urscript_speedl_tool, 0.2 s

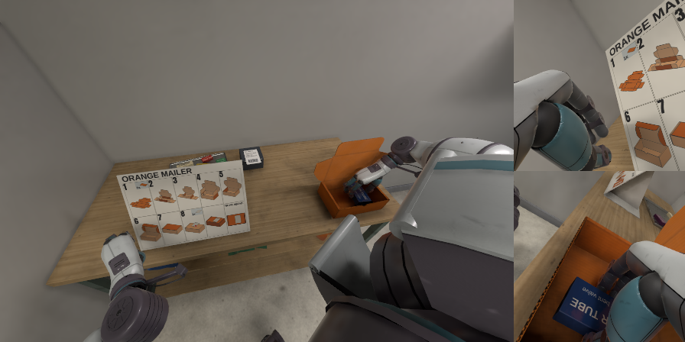R 470 638 497, 0 100 -1, -99 0 -10, 53, tips 21 21 153, 30 94 154, 6 95 154. L -384 541 207, -45 79 41, 58 61 -54, 13, tips 21 -42 153, 30 -75 154, 6 -75 155. Base. Head -42 45. Camera 1523, 0 71 71, 100 0 0

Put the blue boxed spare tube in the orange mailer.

speedl(in_tool([-0.003, -0.002, 0.063, 0.00, 0.00, 0.00]), a=5) # right
rq_move(173) # right
set_thumb([0.000, 0.000, 0.000]) # right
set_index([0.000, 0.000, 0.000]) # right
set_middle([0.000, 0.000, 0.000]) # right
speedl(in_tool([0.000, 0.000, 0.000, 0.00, 0.00, 0.00]), a=5) # left
rq_move(228) # left
set_thumb([0.000, 0.000, 0.000]) # left
set_index([0.000, 0.000, 0.000]) # left
set_middle([0.000, 0.000, 0.000]) # left
set_base([0.000, 0.000, 0.00])
set_head([0.00, 0.00])
